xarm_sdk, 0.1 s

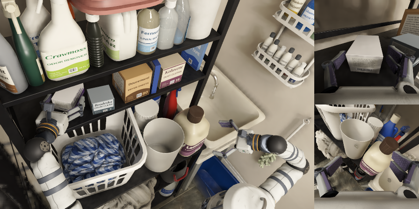R 315 -237 1132, 73 41 -55, 62 -73 28, 120. L 650 256 1283, 78 -60 -19, -61 -79 0, 102. Camera 50 352 1989, 48 -41 -78, -53 -84 12
right.set_servo_cartesian([315.0, -237.0, 1131.8, 153.1, -52.2, 62.2])
right.set_gripper_position(850)
left.set_servo_cartesian([650.0, 256.0, 1283.4, 179.1, -78.9, -36.8])
left.set_gripper_position(724)

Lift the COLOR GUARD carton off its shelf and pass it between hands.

left.set_servo_cartesian([649.9, 256.0, 1283.5, 179.1, -79.0, -36.7])
left.set_gripper_position(469)
